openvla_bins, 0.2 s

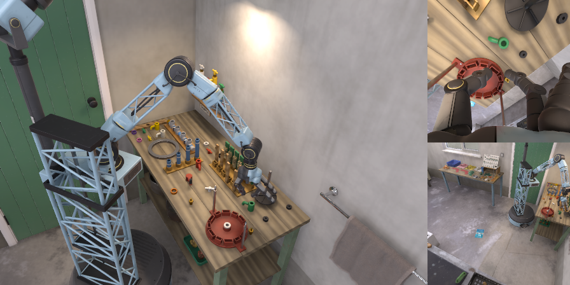R 174 252 1561, 1 81 59, 95 17 -25, 26, tips 0 -26 176, 30 125 157, 0 23 178, -30 125 157. Base. Camera 1291, 5 -80 -59

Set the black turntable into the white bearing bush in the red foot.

152 100 135 128 128 128 44 128 128 128 128 128 128 128 128 128 128 128 128 128 128 128
